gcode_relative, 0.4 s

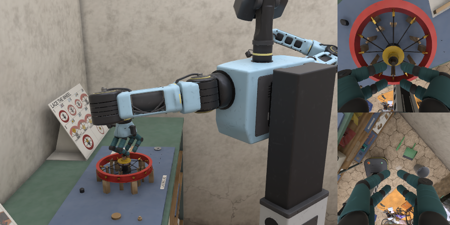R 332 -340 333, 0 0 -100, 1 -100 0, 13, tips 19 -14 131, 19 15 131, -19 15 131, -19 -14 131. L 417 303 127, -5 -2 -100, 32 -95 1, 22, tips 19 19 109, 19 -19 109, -19 -19 109, -19 19 109. Base. Camera -688 904 683, 77 -56 -30, -59 -81 -2

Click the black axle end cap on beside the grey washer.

T2 G91 G1 X0.2 Y0.0 Z41.5
